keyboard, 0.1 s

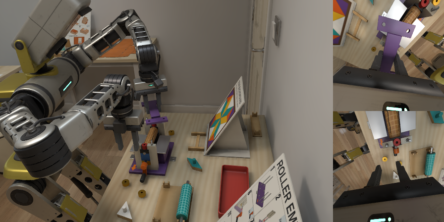R -163 511 707, 0 100 0, 98 0 -19, 41. L -90 490 896, 0 100 0, -98 0 -19, 31. Base. Camera 1456, -4 49 87, 100 8 0

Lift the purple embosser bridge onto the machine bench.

R> d12 r4 w8 L> d6 w23 q6 x10
